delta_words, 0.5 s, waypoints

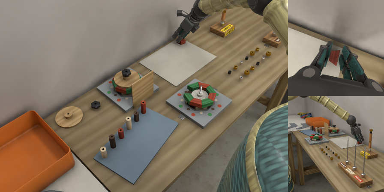R 169 818 1245, -37 87 33, 65 -1 76, 32. Camera 865, -2 71 70, 100 2 0

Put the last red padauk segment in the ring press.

R up 5 tipaway 0 close 13
